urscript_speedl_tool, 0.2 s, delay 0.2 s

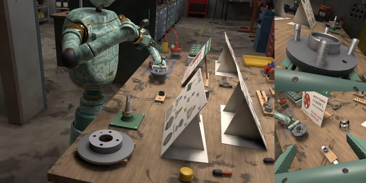R 86 345 1427, 59 49 64, 74 1 -68, 110. L 172 621 1789, -11 1 -99, -99 -1 11, 71. Base. Camera 684, 1 39 92, 100 -4 0

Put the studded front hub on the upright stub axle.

speedl(in_tool([0.000, 0.000, 0.000, 0.00, 0.00, 0.00]), a=5) # right
rq_move(0) # right
speedl(in_tool([0.060, 0.003, 0.006, 0.00, 0.00, 0.00]), a=5) # left
rq_move(150) # left
set_base([0.000, 0.000, 0.00])
